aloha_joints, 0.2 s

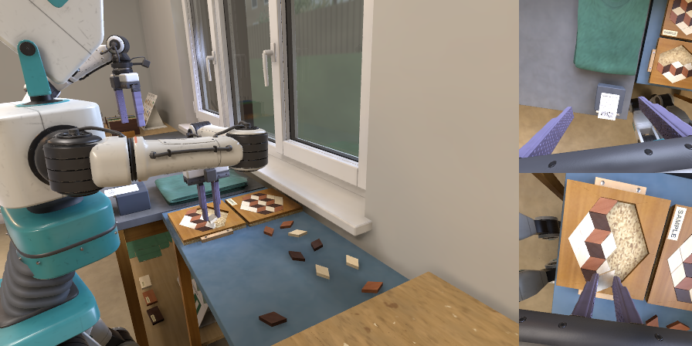R joints 85 22 -92 99 -95 88 3, 425 -50 54, -1 -1 -100, 97 -26 0, 28. L joints 127 63 -96 99 -68 113 -140, 400 347 316, 0 0 -100, 0 -100 0, 128. Torso joints 331. Base. Camera -97 -848 505, 64 69 -33, 72 -69 -6
[2.209, 1.097, -1.673, 1.731, -1.191, 1.979, -2.444, 1.00, 1.479, 0.378, -1.598, 1.733, -1.660, 1.531, 0.048, 0.22, 0.331, 0.000, 0.000, 0.000]

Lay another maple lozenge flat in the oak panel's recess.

[2.209, 1.098, -1.673, 1.731, -1.191, 1.979, -2.445, 1.00, 1.479, 0.243, -1.594, 1.592, -1.656, 1.526, -0.107, 0.00, 0.332, 0.000, 0.000, 0.000]
